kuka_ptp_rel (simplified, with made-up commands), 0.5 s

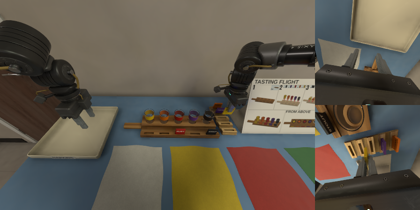R joints 123 36 -132 97 -75 18 -127, 540 -392 939, 0 -18 -98, 100 -1 0, 7. L joints 135 43 -119 130 -72 26 82, 412 292 1001, 0 -1 -100, 100 -1 0, 51. Torso joints 645. Base. Head 0 43. Camera 134 1 1346, 73 0 -68, 0 -100 0

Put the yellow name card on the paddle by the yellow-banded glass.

R: PTP_REL {A1 3.96, A2 1.97, A3 4.06, A4 19.72, A5 -0.84, A6 -0.93, A7 17.18}
R: GRIP(4.8)
L: PTP_REL {A1 -0.08, A2 0.15, A3 -0.13, A4 -0.22, A5 -0.05, A6 -0.04, A7 -0.39}
